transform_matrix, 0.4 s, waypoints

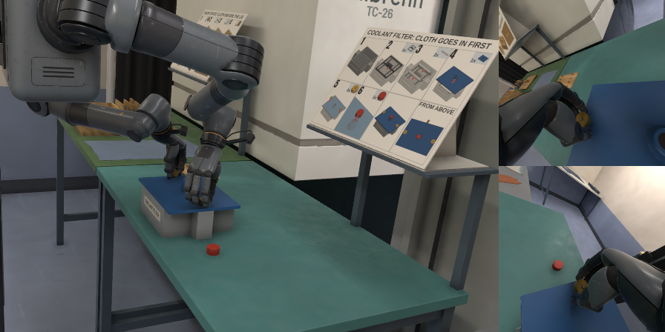R 413 -48 905, 0 -1 -100, -72 -70 0, 25, tips 17 24 124, 25 64 125, 6 67 125, -14 63 121. L 410 190 903, 0 0 -100, -71 -70 0, 25, tips 17 -25 124, 25 -67 125, 6 -67 125, -14 -63 121. Base. Camera -104 -1200 1366, 46 84 -28, 89 -45 10
right matrix: 0.696 -0.718 0.004 0.413 -0.718 -0.696 -0.011 -0.048 0.011 0.005 -1.000 0.905; gripper: 0.025; thumb: 0.017 0.024 0.124; index: 0.025 0.064 0.125; middle: 0.006 0.067 0.125; ring: -0.014 0.063 0.121
left matrix: 0.699 -0.715 0.004 0.410 -0.715 -0.699 -0.001 0.190 0.004 -0.002 -1.000 0.903; gripper: 0.025; thumb: 0.017 -0.025 0.124; index: 0.025 -0.067 0.125; middle: 0.006 -0.067 0.125; ring: -0.014 -0.063 0.121
base: 0.000 0.000 0.000

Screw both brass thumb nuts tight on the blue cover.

right matrix: 0.603 -0.798 0.003 0.413 -0.798 -0.603 -0.011 -0.047 0.010 0.004 -1.000 0.905; gripper: 0.006; thumb: 0.019 0.053 0.115; index: 0.024 0.052 0.120; middle: 0.006 0.056 0.122; ring: -0.013 0.059 0.121
left matrix: 0.606 -0.795 0.002 0.410 -0.795 -0.606 -0.003 0.189 0.003 0.000 -1.000 0.903; gripper: 0.007; thumb: 0.020 -0.051 0.115; index: 0.024 -0.052 0.120; middle: 0.006 -0.058 0.121; ring: -0.014 -0.061 0.121
